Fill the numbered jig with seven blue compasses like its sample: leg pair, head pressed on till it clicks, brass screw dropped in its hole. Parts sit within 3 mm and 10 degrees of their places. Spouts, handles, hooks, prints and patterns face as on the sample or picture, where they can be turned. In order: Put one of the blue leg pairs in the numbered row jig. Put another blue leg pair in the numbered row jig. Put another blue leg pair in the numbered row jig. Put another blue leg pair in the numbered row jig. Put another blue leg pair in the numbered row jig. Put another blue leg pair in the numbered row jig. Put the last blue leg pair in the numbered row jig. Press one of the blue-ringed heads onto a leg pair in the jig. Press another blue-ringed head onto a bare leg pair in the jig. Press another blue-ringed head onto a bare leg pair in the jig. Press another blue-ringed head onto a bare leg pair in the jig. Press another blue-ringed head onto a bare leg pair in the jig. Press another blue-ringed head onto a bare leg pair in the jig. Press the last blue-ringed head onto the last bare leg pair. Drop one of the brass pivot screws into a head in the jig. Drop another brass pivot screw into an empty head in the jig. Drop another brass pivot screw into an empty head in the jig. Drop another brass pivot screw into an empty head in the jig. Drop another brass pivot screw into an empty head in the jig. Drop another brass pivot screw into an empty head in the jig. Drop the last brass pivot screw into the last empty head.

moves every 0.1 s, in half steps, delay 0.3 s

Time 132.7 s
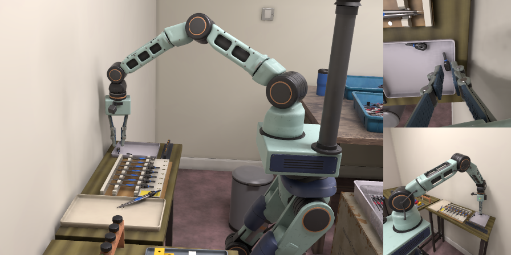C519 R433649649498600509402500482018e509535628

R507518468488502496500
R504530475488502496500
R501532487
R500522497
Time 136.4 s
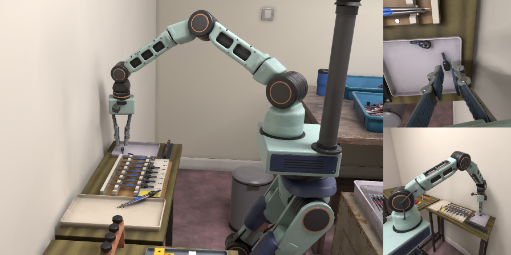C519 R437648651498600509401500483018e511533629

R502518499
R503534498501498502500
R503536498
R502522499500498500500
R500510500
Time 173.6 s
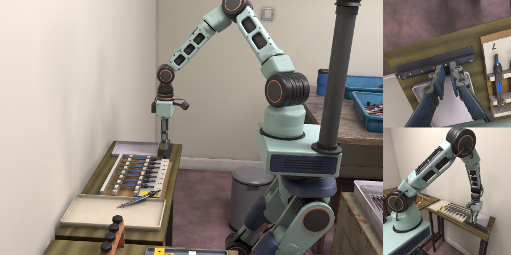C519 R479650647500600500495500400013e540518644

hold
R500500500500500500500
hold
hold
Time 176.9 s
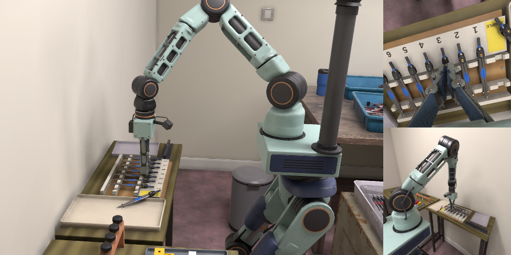C519 R465648586500600501495501400003e518515615

R500502500
hold
hold
R500500500500500500510
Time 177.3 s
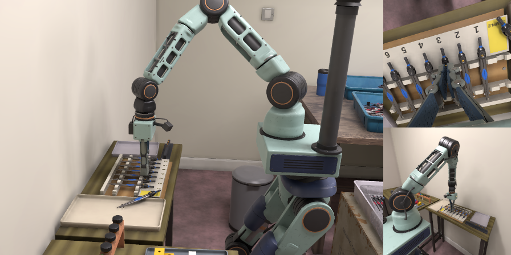C519 R465649586500600501495501400003e518516615

R500496500500500500507
R500486500
R501474504
R505464524
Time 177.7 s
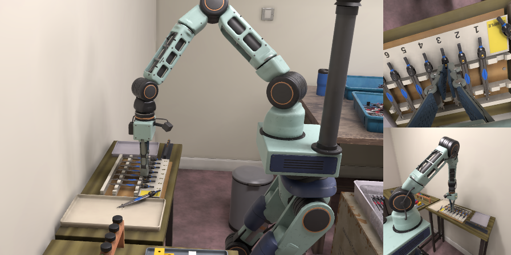C519 R465649586500600501495501400013e518515615

R509462547
R516474577
R520490601e543494553
R521498613
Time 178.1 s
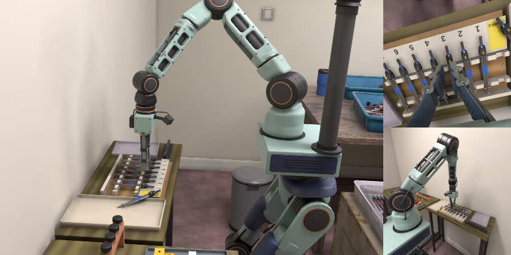C519 R466642591500600501495501400013e524511618

R522500617
R521500615
R522502614
R523502611e538510549
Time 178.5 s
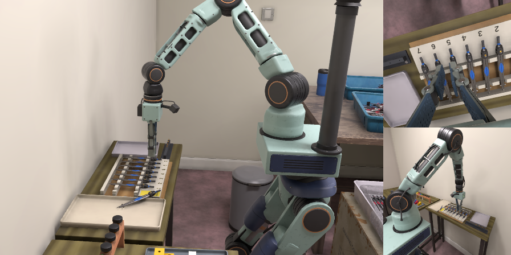C519 R471641614500600500495500400013e533510629

R520500611
R520508608
R519518592
R511526561
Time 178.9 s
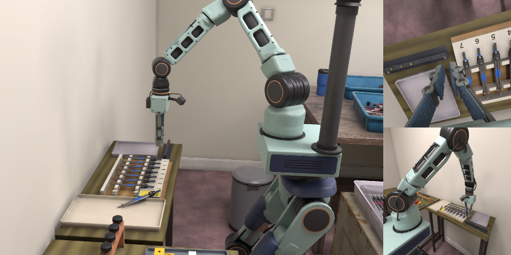C519 R476641640500600500495500400013e542512639

R505530528
R500522507
hold
hold
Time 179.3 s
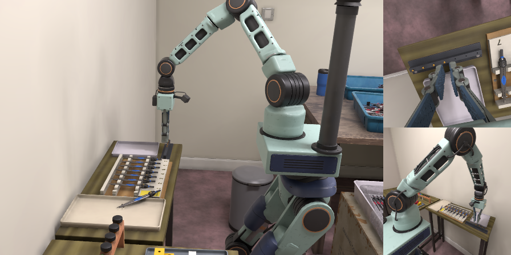C519 R479646654500600500495500400013e544517646

R500498500
R500502500
R500512500
R499522498
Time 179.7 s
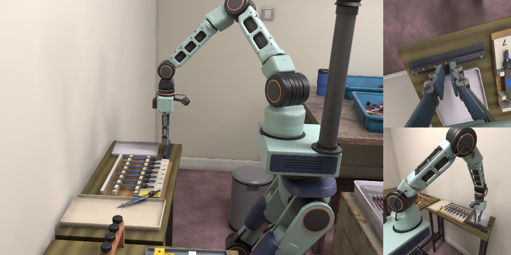C519 R479647654500600500495500400013e543517646

R499518498
hold
hold
hold
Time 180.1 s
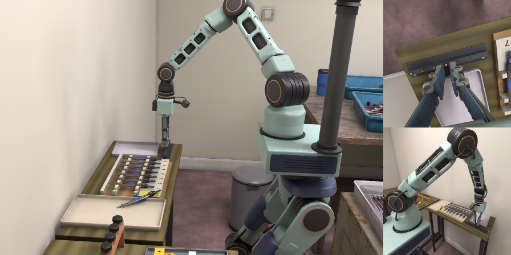C519 R479650654500600500495500400013e541519646

R500500500498500501487
hold
R500500500500500500500
hold
hold
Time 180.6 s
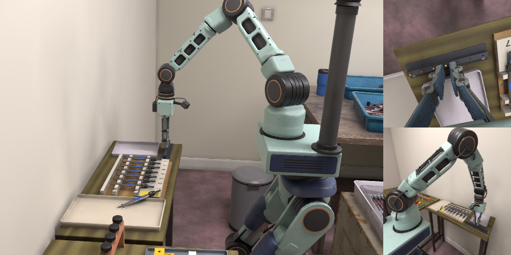C519 R479650654500600500495500400007e542519647

hold
R500498500
R500490500
R500478500e513492498
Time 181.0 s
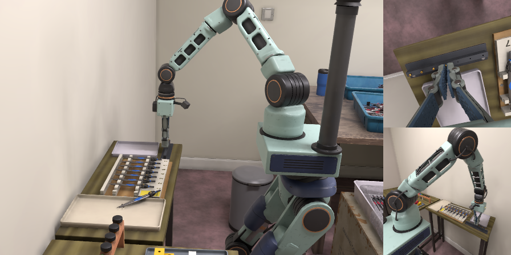C519 R479650654500600500495500400002e542519647

R497458490e517480490
R494446470e515470477
R485458430e493470463
R477484391e470478455
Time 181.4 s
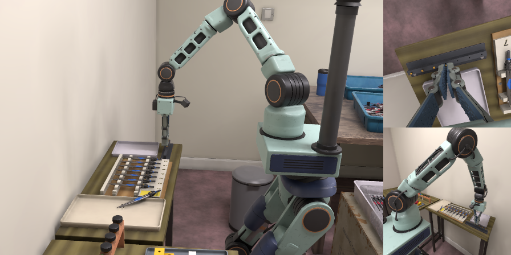C519 R479647653500600500495500400002e544516645

R472498375e458484451
R474500374e457490450
R475498378e458496451
R474502376e456500452
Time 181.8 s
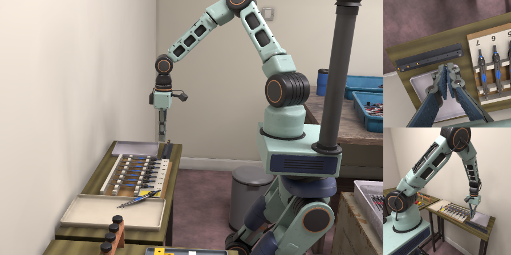C519 R475640636500600500495500400002e539511636

R474510381499500498500e450508454
R477520391
R483532428
R494536467
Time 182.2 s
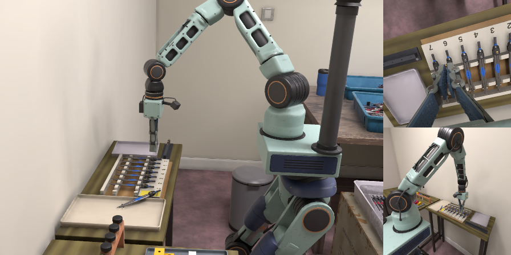C519 R469640608500600501495501400002e529511625

R499524491
hold
hold
hold
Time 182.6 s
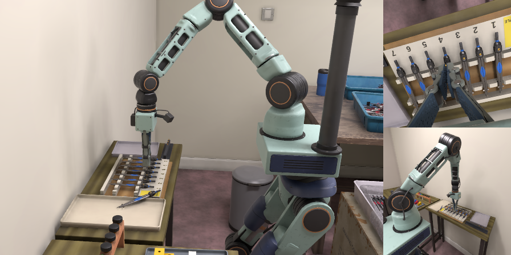C519 R466647595501600501495501400002e522514620

R500502500
R499502498
R499504498
hold
R500504500
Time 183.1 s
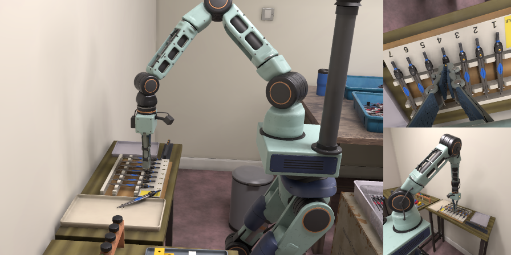C519 R466647595501600500495500400002e522515620

R500506500
R500508500
R500506500
R500504500
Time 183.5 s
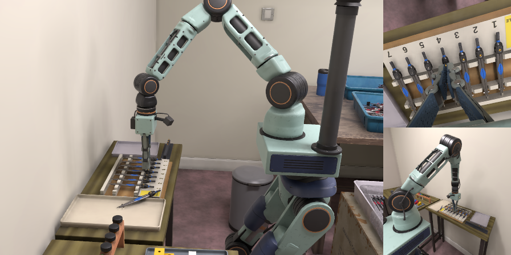C519 R466648595501600500495501400002e521515620

hold
hold
hold
R500500500500500500510
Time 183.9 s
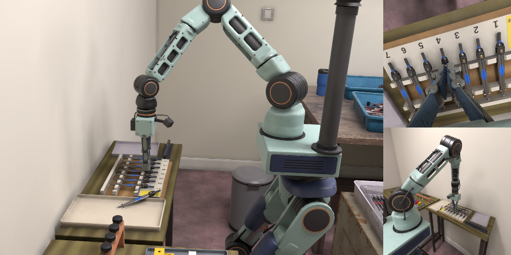C519 R466649595501600500495500400002e520516620

R500498500500500500507
hold
hold
R500492500
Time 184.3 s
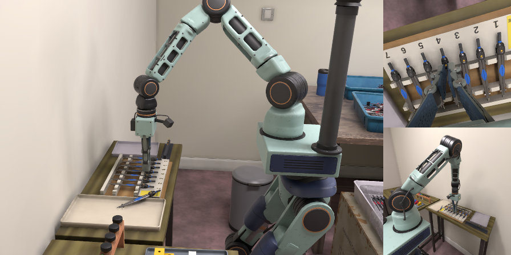C519 R466649595501600500495500400013e521516620

R500478503
R504466519
R509462550
R516470584e549484541
